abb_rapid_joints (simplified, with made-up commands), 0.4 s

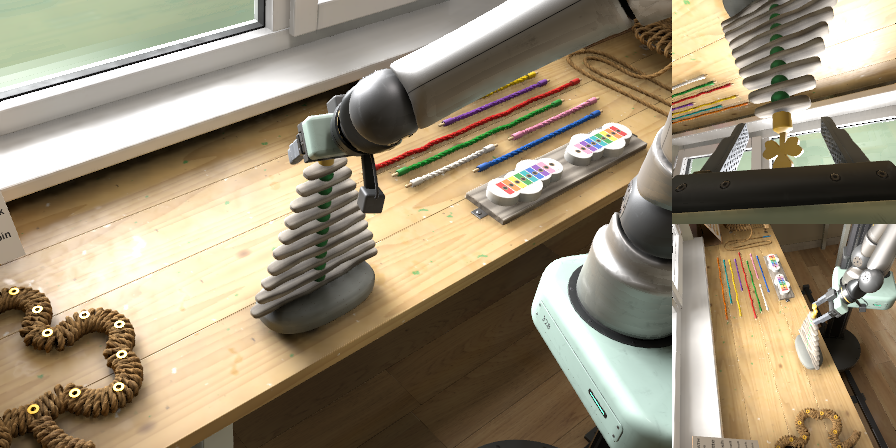R joints 127 -16 112 126 -43 42 105, 420 -205 1047, 5 -70 -72, 100 7 0, 80. Torso joints 503. Base. Camera 662 573 1617, -24 -72 -65, -96 26 7
MoveAbsJ [127.1,-15.9,112.3,126.2,-43.2,42.1,105.0], v10, fine, tool0;
g_MoveTo 80.2;
Set_torso [503.3];
Set_base [0.0,0.0,0.0];

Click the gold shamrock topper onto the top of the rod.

MoveAbsJ [137.9,-18.4,117.9,117.0,-23.6,51.7,96.7], v150, fine, tool0;
